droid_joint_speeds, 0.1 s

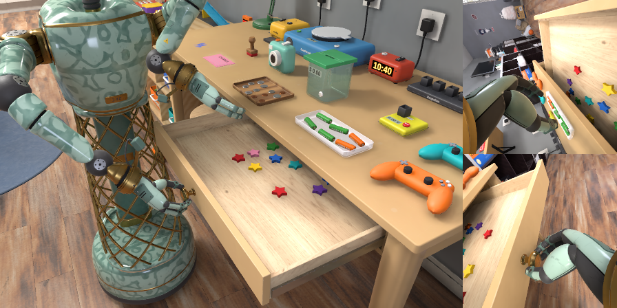R joints 89 12 43 77 66 -6 -46, 443 54 30, -25 87 -44, 87 -1 -50, 26, tips 14 20 104, 18 60 105, 2 57 105. L joints 133 13 40 126 -110 -91 83, 390 217 190, 1 82 -57, -100 0 0, 49, tips 13 -9 105, 18 -70 106, 3 -70 105. Torso joints 533. Camera 1100 -138 584, -75 37 -55, 45 89 -2

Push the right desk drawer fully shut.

[-0.04, -0.79, -0.19, -0.61, 0.13, -0.01, 0.44, 0.86, 0.000, 0.000, 0.000, 0.000, 0.000, 0.000, 0.000, 0.000, 0.000, 0.00, 0.00, 0.00, 0.00, 0.00, 0.00, 0.00, 0.40, 0.000, 0.000, 0.000, 0.000, 0.000, 0.000, 0.000, 0.000, 0.000, 0.000]
